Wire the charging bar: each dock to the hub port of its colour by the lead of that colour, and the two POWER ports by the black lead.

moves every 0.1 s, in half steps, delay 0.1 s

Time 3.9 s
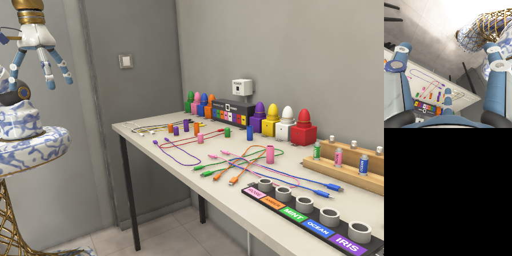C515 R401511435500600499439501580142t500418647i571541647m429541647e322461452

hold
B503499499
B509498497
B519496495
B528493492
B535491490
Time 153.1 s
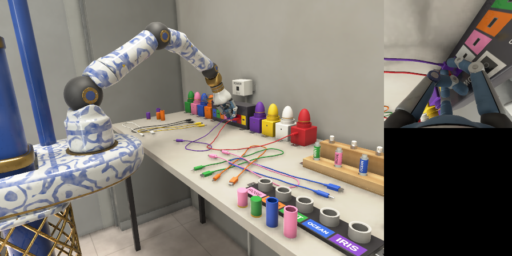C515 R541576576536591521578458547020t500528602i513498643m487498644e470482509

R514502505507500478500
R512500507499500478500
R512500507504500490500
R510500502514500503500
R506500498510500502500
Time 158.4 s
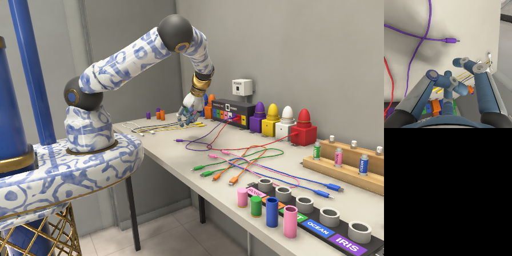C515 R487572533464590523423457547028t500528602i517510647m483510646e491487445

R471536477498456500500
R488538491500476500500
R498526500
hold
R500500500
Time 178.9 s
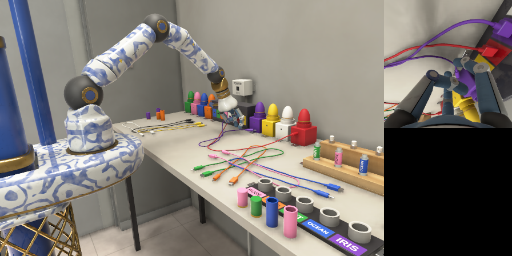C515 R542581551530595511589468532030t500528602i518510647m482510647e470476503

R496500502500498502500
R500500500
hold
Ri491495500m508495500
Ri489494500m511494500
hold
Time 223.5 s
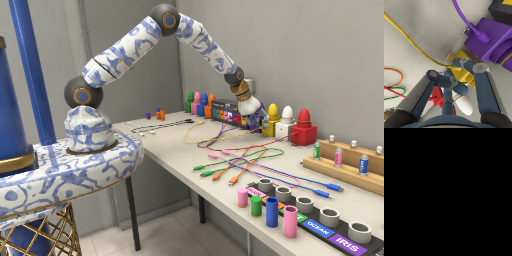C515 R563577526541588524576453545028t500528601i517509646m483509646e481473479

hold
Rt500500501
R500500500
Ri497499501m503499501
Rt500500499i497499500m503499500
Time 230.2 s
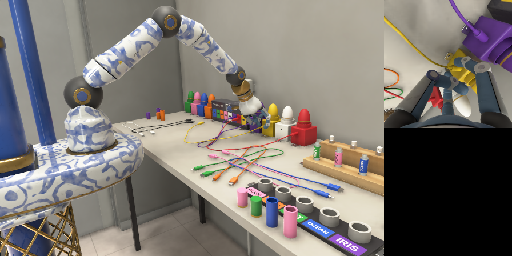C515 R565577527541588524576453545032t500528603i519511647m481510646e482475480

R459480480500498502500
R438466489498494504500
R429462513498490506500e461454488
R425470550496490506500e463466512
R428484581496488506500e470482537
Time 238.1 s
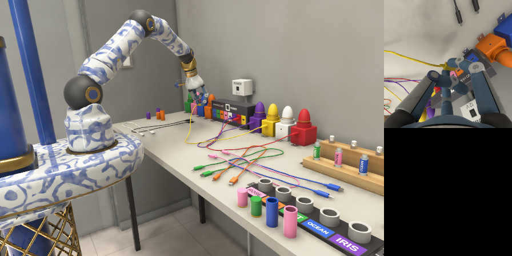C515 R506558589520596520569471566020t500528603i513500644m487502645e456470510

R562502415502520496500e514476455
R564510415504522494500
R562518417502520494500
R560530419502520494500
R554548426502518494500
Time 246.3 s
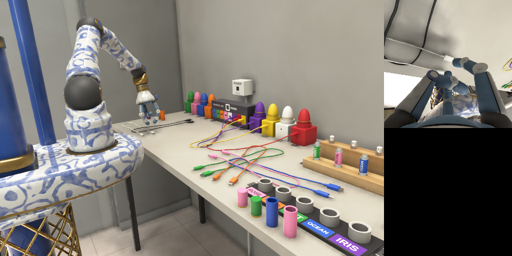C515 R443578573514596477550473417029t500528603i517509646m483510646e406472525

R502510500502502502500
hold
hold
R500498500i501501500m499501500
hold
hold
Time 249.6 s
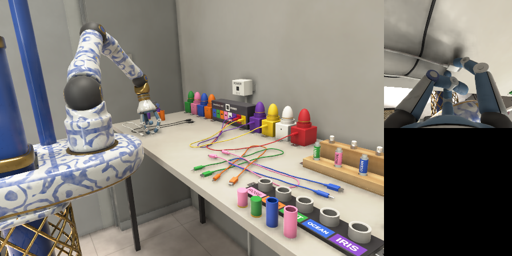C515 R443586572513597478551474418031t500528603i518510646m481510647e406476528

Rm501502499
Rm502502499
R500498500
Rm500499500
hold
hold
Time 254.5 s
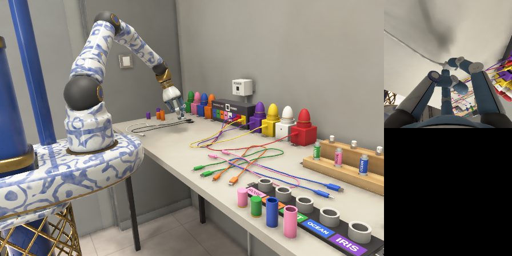C515 R484572573531595492592467477020t500528603i513501645m487501645e426468522

R586506500500452496500
R588506502500450494500
R588506502500452494500
R590506502500454496500
R592508506502456498500
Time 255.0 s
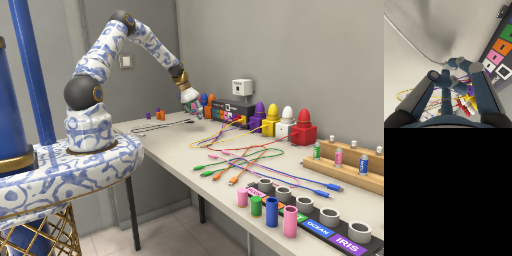C515 R507574574535593507591464519020t500528603i513501645m487501645e443470518

R594510511502460498500
R587510516502466496500
R567508519502476498500
R541506518502488498500
R523504513
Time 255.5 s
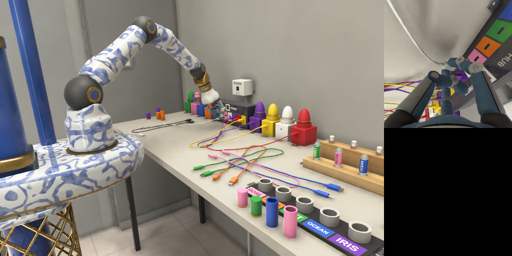C515 R528576578533593518581462544020t500528603i513501645m487501645e460478515

R512502507
R504500502
R502498502
hold
hold
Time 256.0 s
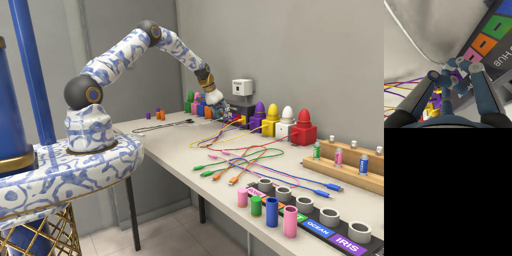C515 R531576580534592519581461544020t500528603i513501645m487501644e461480515

hold
R506500504500498500500
R514502509500496502500
R516502509
R514500507
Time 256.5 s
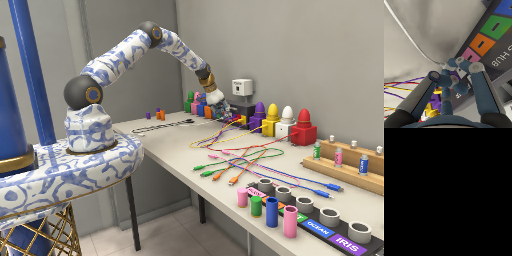C515 R533576581533593519581462546020t500528603i513501645m487501644e463482515

R512498507
R512500507
R512500507
R510498506502500498500
R508500504
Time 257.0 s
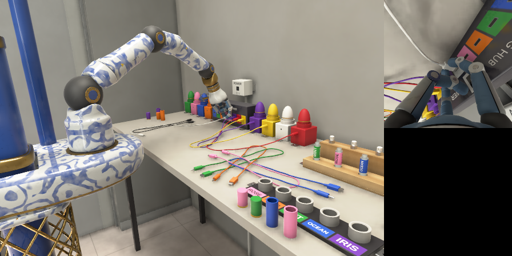C515 R535576583533593519581462546020t500528603i513500644m487500644e465485516

hold
hold
hold
R512502505508500492500
R516504505517500483500
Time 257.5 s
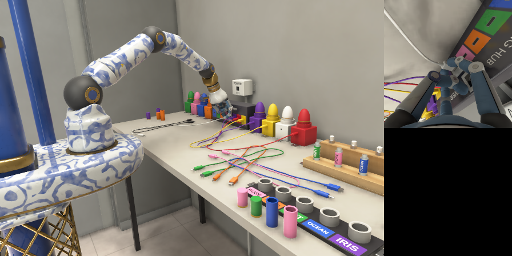C515 R536576583535591522580459545021t500528603i513498643m487497643e465484516

R516502505509500476500
R514500507499500478500
R512500507504500490500
R508502500514500503500
R504500496508500502500
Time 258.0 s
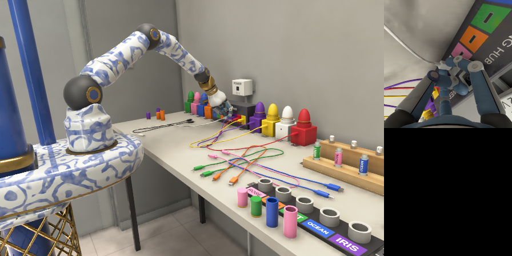C515 R538576584544585529575448541021t500528603i513496642m487496643e461481517

R500500498498500498500
R498500500494500496500
R498498498
hold
hold
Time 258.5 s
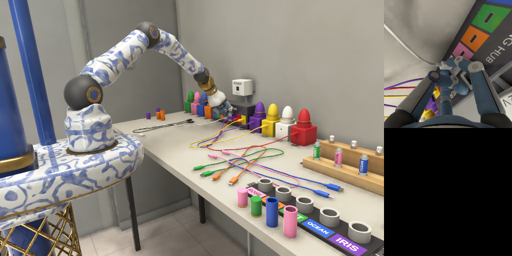C515 R537576583545585527574447542020t500528603i513498643m487499644e459481517

hold
R502498498i511506498m488507499
Rm489506498
Ri511506498m489506498
Ri508507501m494505501
Ri501503502m495506504
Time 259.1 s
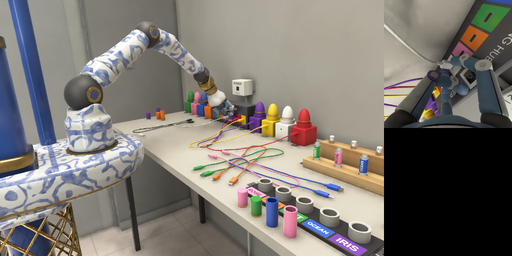C515 R537576583545585527574447542031t500528603i522503641m480504641e459480517

Ri498501503m499505506
Ri496498502m503501505
Rm504498504
Ri498499500m501495503
Rm499494500
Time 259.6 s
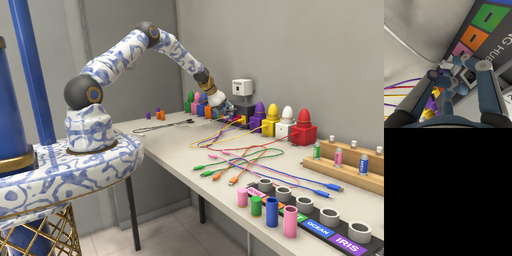C515 R537576583545585527574447542030t500528603i521505644m483507647e459480517

Rm495493497
Rm489496496
Rt500500499m496499499
R498494498m498502500
R494488496500500502500m498506502
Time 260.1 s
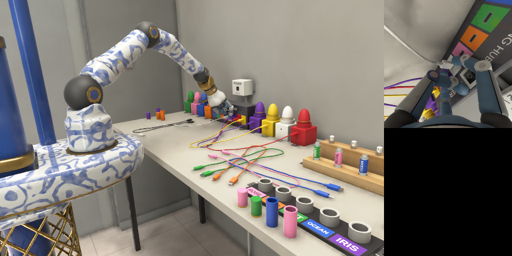C515 R537576583545585527574447542030t500528602i521505644m481501643e459480517

R479488489496500506500m498507501
R465494484491498512500t500500501i499501501m499506502
R471510489i497502501m502503501
R486524493t500500499i495503501m504501501
R496520500t500500499
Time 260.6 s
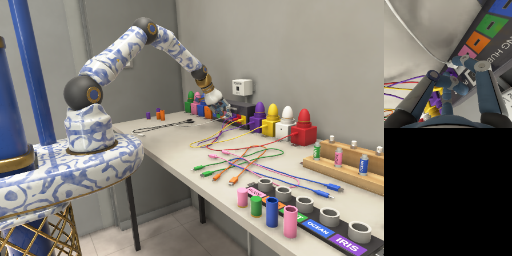C515 R531575580541588524576453545031t500528603i520506645m480508646e458477516

R500508500i498502501m502501501
Rt500500501
Ri500501501
R500500500
hold
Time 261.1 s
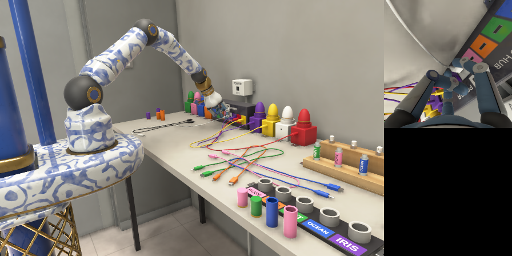C515 R531578580540588524576453545029t500528603i517509646m483510647e458478516

Rt500500499i497499500m503499500
hold
hold
Rt500500501i497499500m503498500
Rt500500501
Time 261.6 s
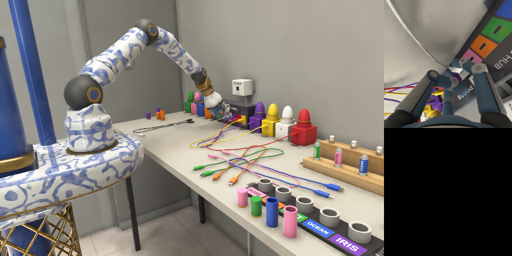C515 R531578580540588524576453545026t500528602i515508647m485509647e458478516

Ri497499500
Rm503499500
Rt500500499i497500500m503499500
Ri496500500
Rm504499499
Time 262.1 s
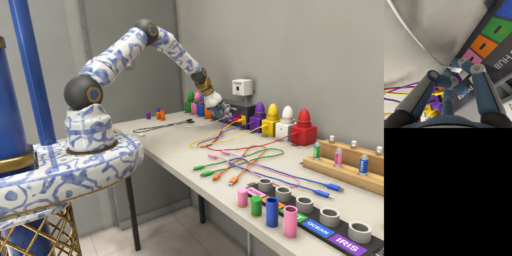C515 R531578580540588524576453545024t500528602i514508647m486507648e458478516

Rt500500501m505499499
Ri494500499m507499498
R500500500
Ri495498498m504498498
R506498502i492497495m506498496
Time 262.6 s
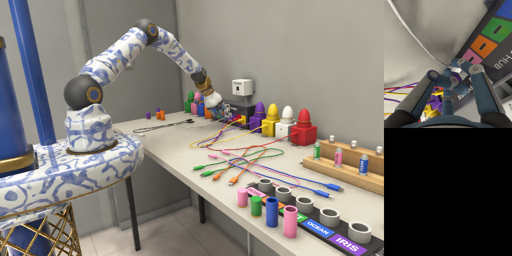C515 R531578580540588524576453545023t500528603i514507649m488507648e458478516

R512498505i489496493m508498495
R516498507i487497492m509499494
R514496505i486500493m511503495
R510496504500500500500i485506495m513508497
hold
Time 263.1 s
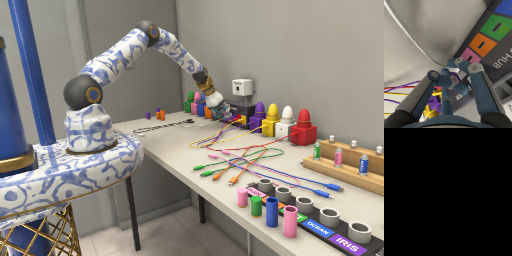C515 R533578581540589524576454545019t500528603i511500644m488501644e460480516

hold
hold
R508498504i481495487m519495487
Ri480494486m522494486
Ri480495487
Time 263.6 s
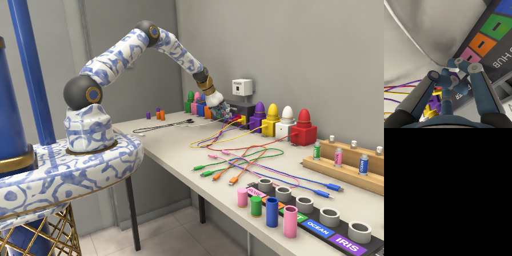C515 R533577581540589523576454545018t500529603i511500644m488500644e460480516

Ri489502495m511501495
Rm510503497
Ri490504496
Rt500500499m509503497
hold
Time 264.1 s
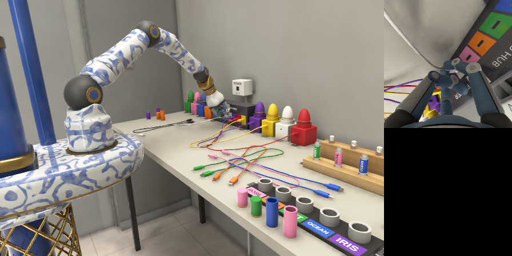C515 R533577581540589524576454545014t500529602i507495640m494496640e460480516

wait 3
R508500506
R514500509
R519500511
R521500513
R523500515
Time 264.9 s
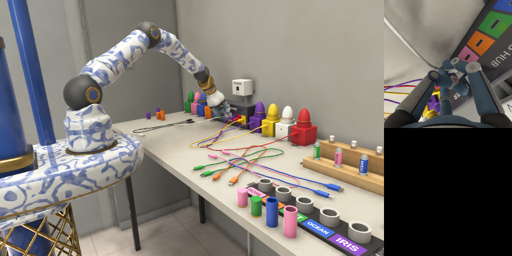C515 R534577582540589523577454545018t500528602i508491638m493492638e461482517

R525500515
hold
hold
hold
R502498502
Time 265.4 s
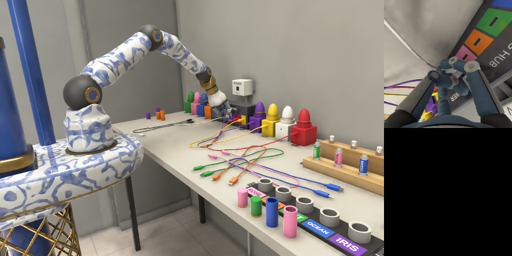C515 R536578583540589523577454545022t500529602i507488637m492488637e462483517

R490498494
R483498489
R481496487
R486496491i486499492m513499492
Ri484494488m516494488
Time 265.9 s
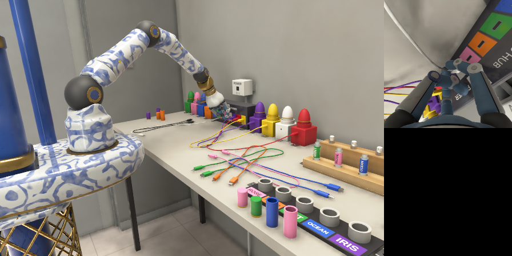C515 R533578581540588524576453545012t500528602i508500642m493500642e460479516

Ri483492486m517492486
Ri483493486m518492486
Ri505504502m495503502
Rt500500501i515512506m486511505
Ri515514507m485513506
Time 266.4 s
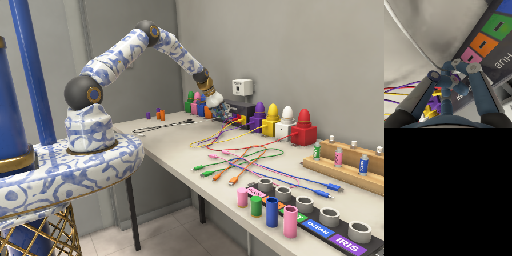C515 R532578581540588524576453545015t500529602i510499641m492499641e459479516

Ri516516506m485516505
Ri506508503m491509503
Ri500502502m497503502
Ri497498500m499499502
Rm500497503
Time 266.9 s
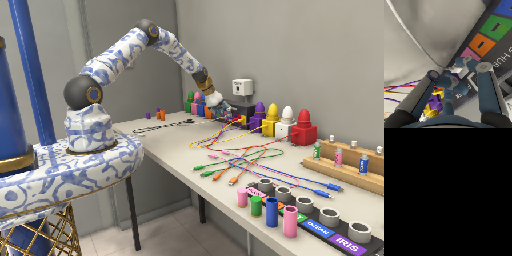C515 R532577581540588524576453545034t500529603i521512647m481512646e459479516

Ri498498499m501495502
Rm500494501
Rm499494499
Rm498497498
Rm496501496
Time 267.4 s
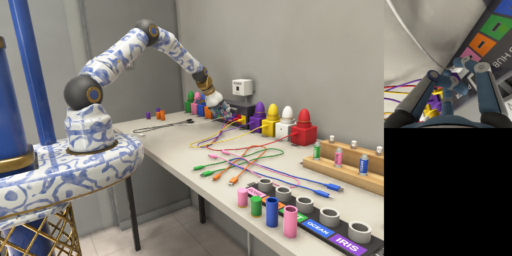C515 R532577581540588524576453545029t500528603i519510646m483505647e459479516

R498498498m495507497
R481490487500496500500m495511498
R463482472500492502500m497509501
R453470442498480504500m501501503
R454468414496468504500i499500501m503497503
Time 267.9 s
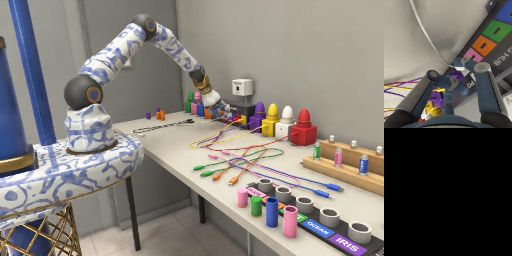C515 R526574574538589526573454551035t500529603i519510646m478515645e457470510

R467472392496460506500m503496502
R482480385496456508500
R492486383494452508500
R493490388494448506500m501499500
R491492389494446506500
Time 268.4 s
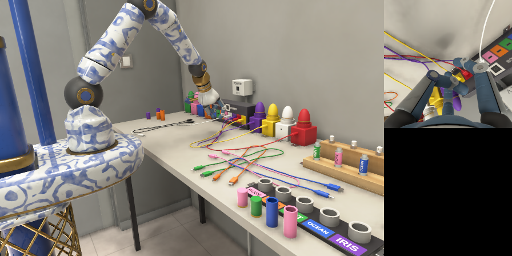C515 R520569549524591534552459575031t500529603i518510647m481511647e464459485

R493494390494446506500i500501500
R493494392494446506500
R493494392494446506500
R493496392494446504500
R493498392494446502500
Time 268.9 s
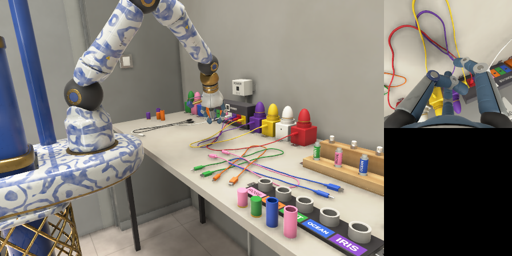C515 R517567517503594534507465594031t500529603i518511647m482511647e470459450

R493498392492446502500
R493498390492448502500
R491500389494450500500
R491506389494454500500
R491524395494458500500
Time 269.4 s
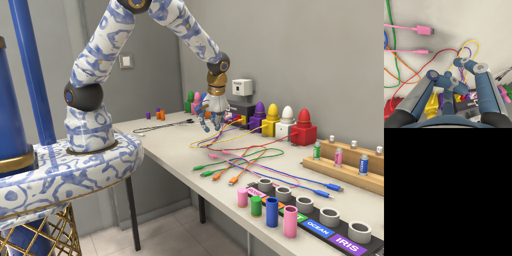C515 R515568488489596527464471589031t500528603i518511647m482511647e467462433

R492542414494464500500
R495548448496476498500
R497542480498488498500
R498524498498496500500
hold
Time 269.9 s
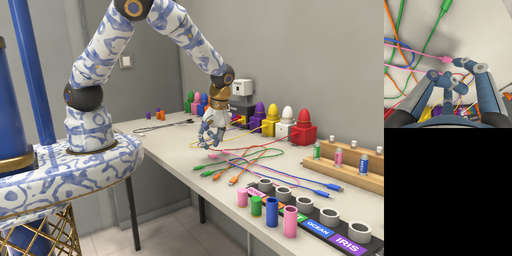C515 R514578476485596522447474581031t500529603i518511647m482511647e470467426

hold
hold
R506508498500496500500
R512518499500492500500
R510526498500490498500
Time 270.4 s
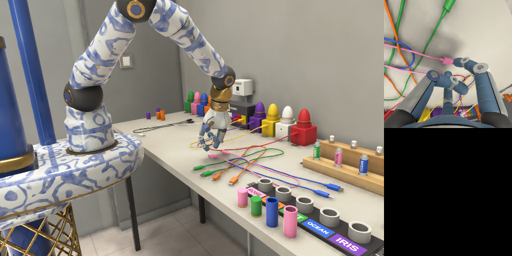C515 R514579476485597521446474580031t500529603i518511647m482511647e471468427

R506528500500490498500
R502526500e516520493
R500522500
R498514500
R500506500
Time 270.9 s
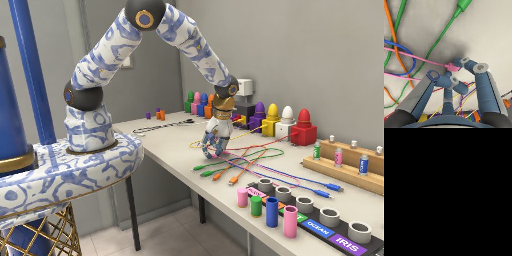C515 R515586476484597521442474577031t500528603i518511647m482510647e475473426

R500504500
Ri500499500
Ri500498499
Rm499499500
R500502500
R500500498500502500500i500498500m499499501
R500496498500504500500
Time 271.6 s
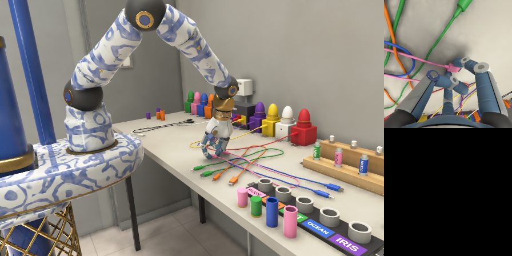C515 R515586476485597521442474577030t500528603i518510646m482511646e475473425

Ri500501501m500499501
hold
hold
Rm500500499
hold
hold
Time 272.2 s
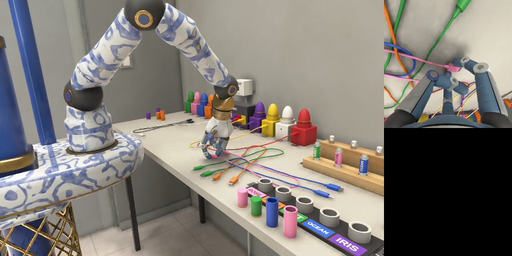C515 R515585475485597521443474578031t500529603i518510647m482510647e475473425

Rm500501500
R498498500
hold
hold
hold
hold
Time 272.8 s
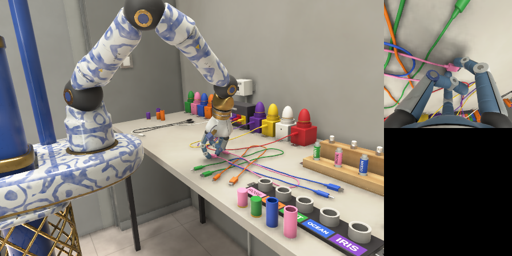C515 R515585475485597521443474578031t500529603i518510647m482511646e475472425

Ri495497500m505497500
hold
hold
hold
Ri496499499m503498500
